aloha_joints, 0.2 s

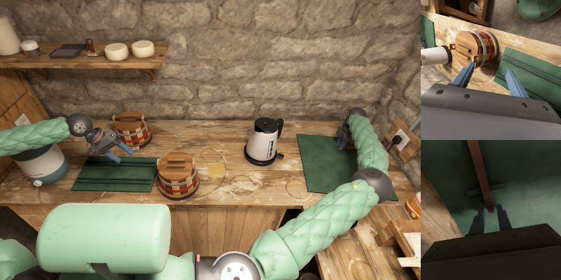R joints 103 66 -119 48 -75 81 79, 772 -940 944, 0 0 -100, -98 18 0, 26. L joints 124 61 -113 129 126 -57 54, 574 149 1145, -3 -56 -83, 4 82 -56, 70. Torso joints 642. Base. Camera -91 -176 1873, 71 -4 -70, -5 -100 0
[2.171, 1.072, -1.970, 2.250, 2.201, -0.990, 0.947, 0.64, 1.797, 1.158, -2.075, 0.833, -1.302, 1.410, 1.379, 0.24, 0.642, 0.000, 0.000, 0.000]

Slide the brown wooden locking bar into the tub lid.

[2.171, 1.072, -1.970, 2.250, 2.201, -0.990, 0.947, 0.64, 1.790, 1.159, -2.073, 0.834, -1.301, 1.405, 1.379, 0.20, 0.642, 0.000, 0.000, 0.000]
